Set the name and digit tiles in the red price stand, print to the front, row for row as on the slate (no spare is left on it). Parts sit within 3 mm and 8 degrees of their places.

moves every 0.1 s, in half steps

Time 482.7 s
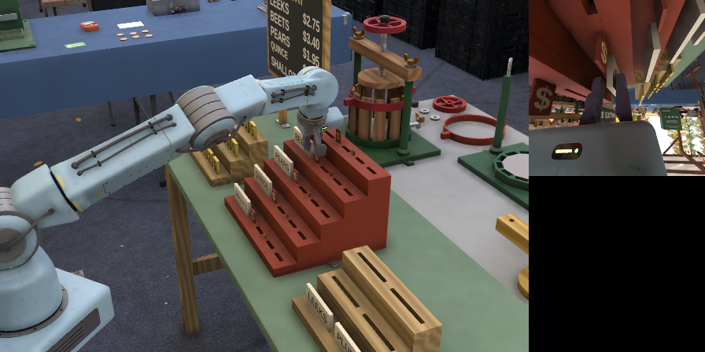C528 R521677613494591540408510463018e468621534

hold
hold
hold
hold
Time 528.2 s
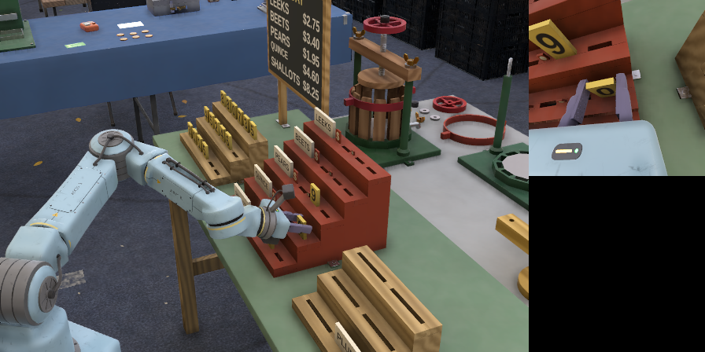C528 R519698553587537533535500406039e409664582

R500474500
R500448500
R494442513
R486452532
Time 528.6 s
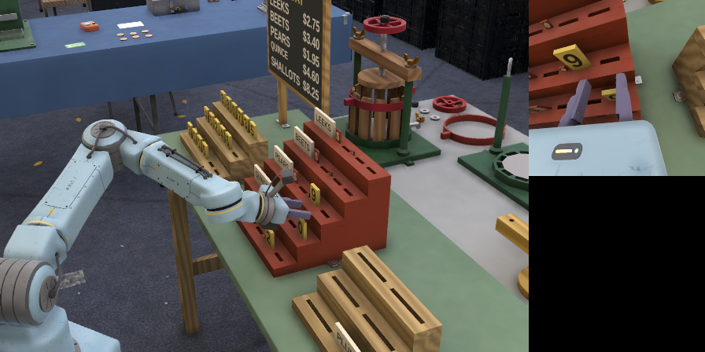C528 R518689556587538533535500406039e407658581

R470474561
R457494585e420516519
R452506595500498500500e415524518
R452508593e418522513
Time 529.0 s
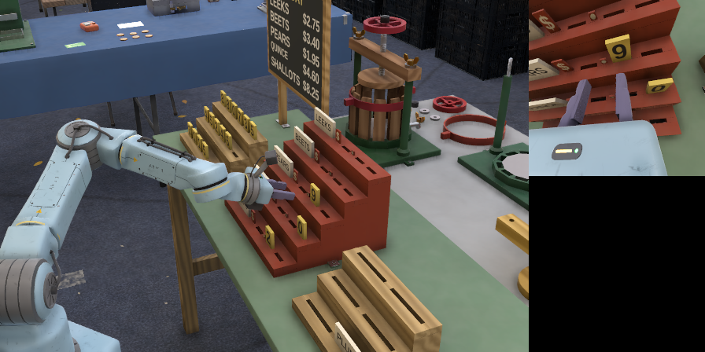C528 R509687573586538533536500407039e392659584

R450508593e420518508
R448508594e423514503
R449510592e430508499
R448510590e437506496
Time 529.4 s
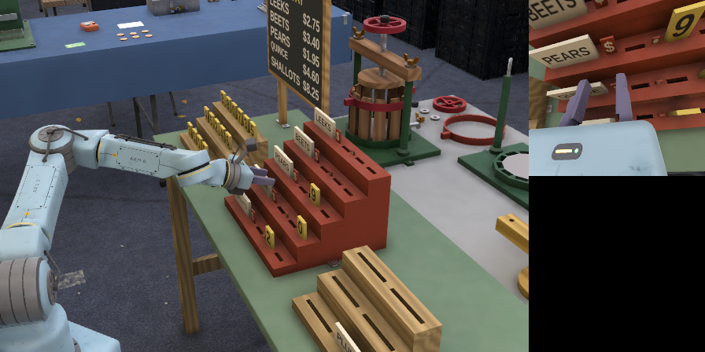C528 R498689594586538533536500407039e375662585

R449508592e443500494
R449508592500498500500e451494492
R447508592e456486490
R448508590
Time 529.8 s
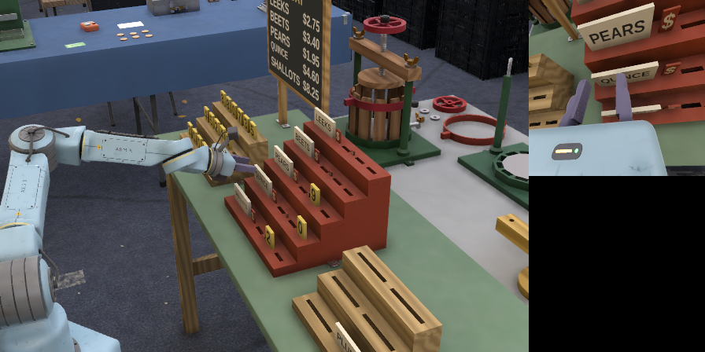C528 R486691614586538534537500407039e364661584

R449510592
R451510591
R451510591
R452506588
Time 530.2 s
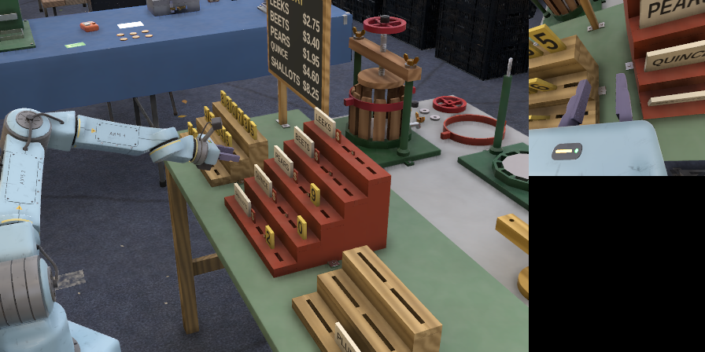C528 R477694631586538534537500407039e363649580

R451504591500498500500
R451504591
R451510591
R451512591
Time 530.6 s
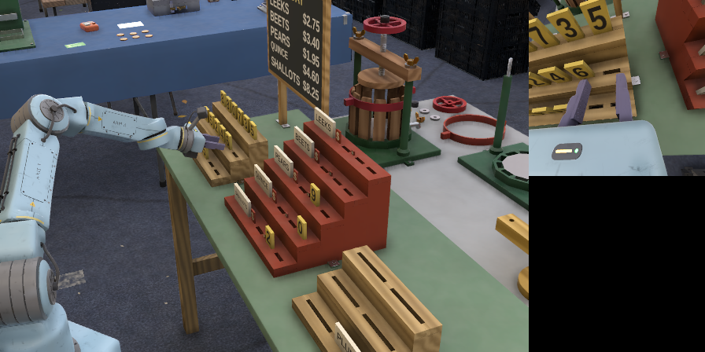C528 R466695651586537535538500407039e373640578

R453514590
R455518591
R465522576
R475524557
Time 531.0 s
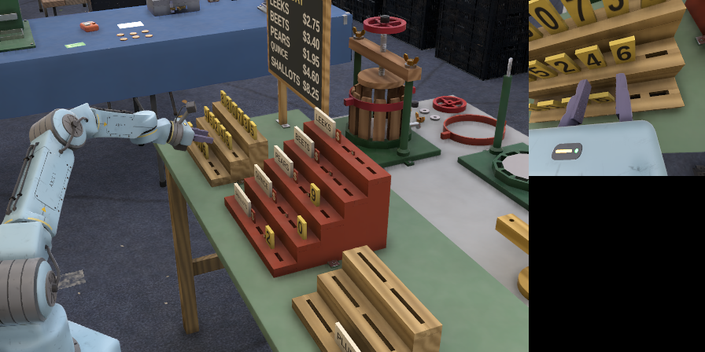C528 R456699671586538534537500407039e380651582

R486520534
R496516512
hold
R500502500
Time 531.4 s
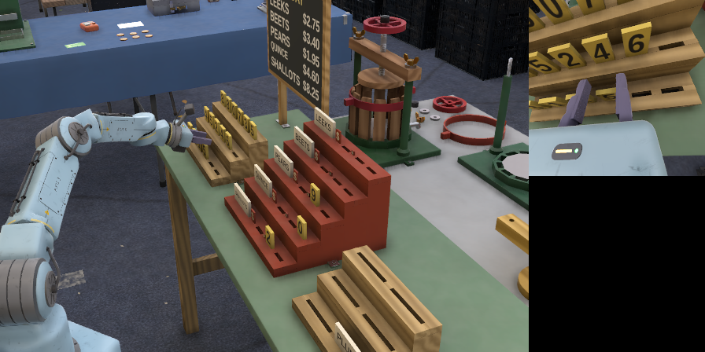C528 R454702674586538535538500407039e382656584

hold
hold
R501516502498500501500
R501532502
R501536504
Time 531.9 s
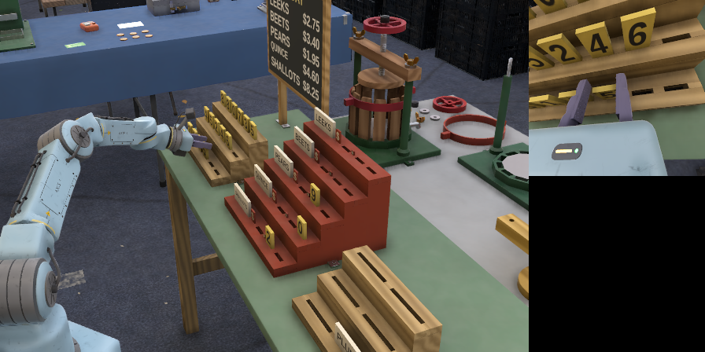C528 R454705674586538534538499407039e382659585

R499528504
R499518503
hold
R500502500500500500461
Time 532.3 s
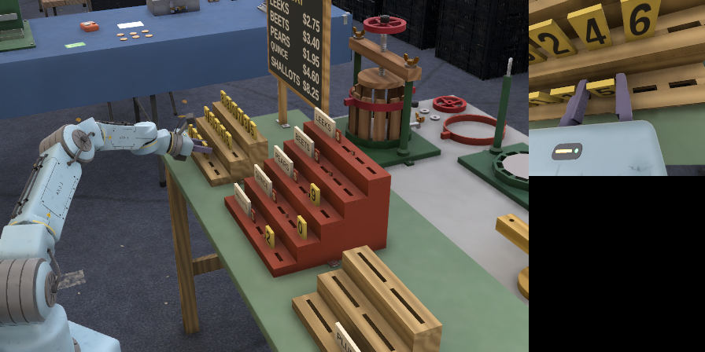C528 R454709675586538534538499407039e382662586

hold
hold
hold
hold
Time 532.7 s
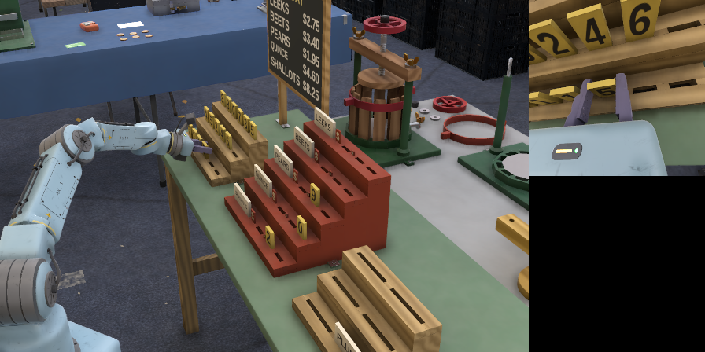C528 R454709675586538534538499407033e382662586

hold
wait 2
R500480500
R501462497
R507452483
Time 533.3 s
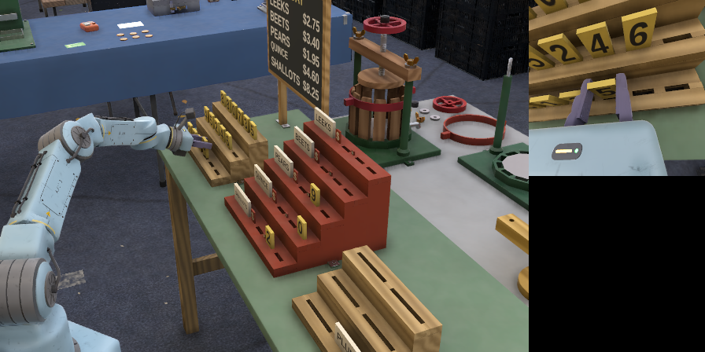C528 R455704674586538534538499407033e382659585

R513454464
R520468436
R525488413
R527498400
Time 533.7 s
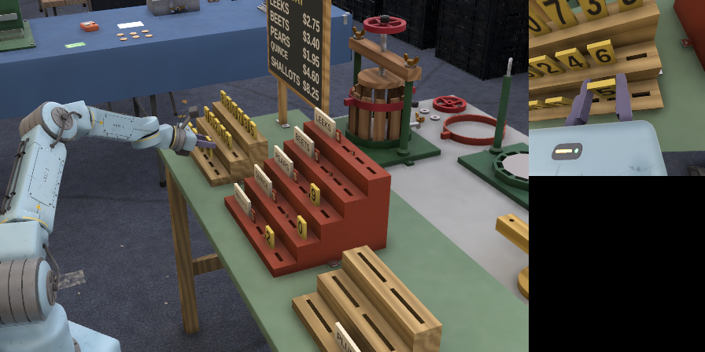C528 R459699659586538535538499407033e376646580

R526500398501500497500
R526500402
R523502407e428530499
R524502411e422564508
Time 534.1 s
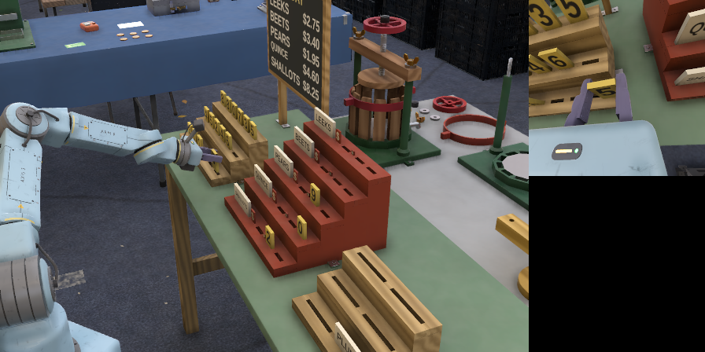C528 R464699640586537535538499408033e361645578

R520500417e429592514
R521498419e445592513
R525494407500500500500e455596511
R525494400500500500500
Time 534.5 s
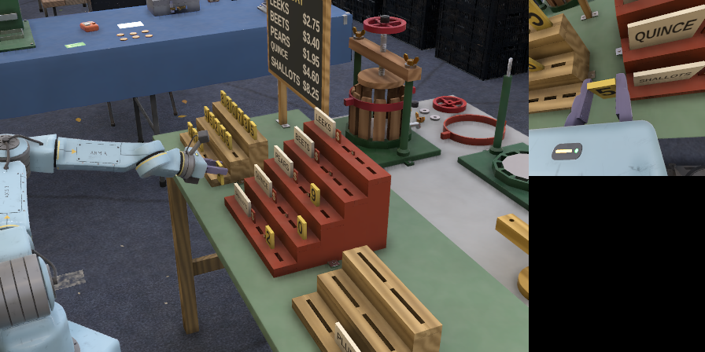C528 R470698619586537535538499407033e349664580

R528498397
R529498395
R528498397
R530498397
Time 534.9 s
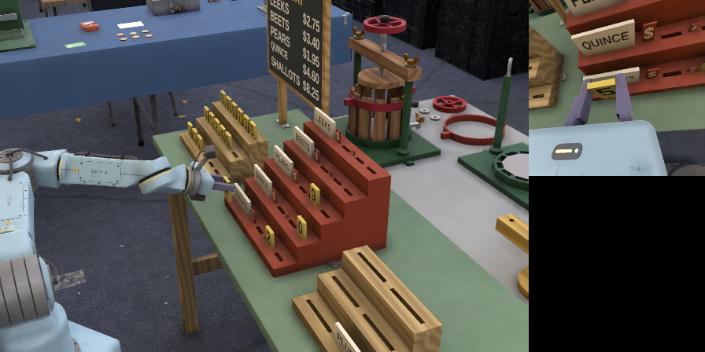C528 R475697599586537535537499407033e350675582

R527498395
R527500395
R530500397e560502515
R534500395e577498516
